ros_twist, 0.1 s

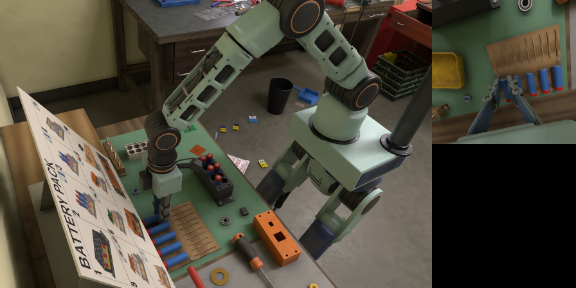R 554 -47 29, 0 0 -100, 1 100 0, 17. Base. Camera 790 469 795, -44 -60 -67, -85 51 11

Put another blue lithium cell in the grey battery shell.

twist: {linear: {x: -0.011, y: 0.000, z: 0.054}, angular: {x: 0.00, y: 0.00, z: 0.00}}
gripper: {position: 0.009}
cmd_vel: {linear: {x: 0.000, y: 0.000}, angular: {z: 0.00}}
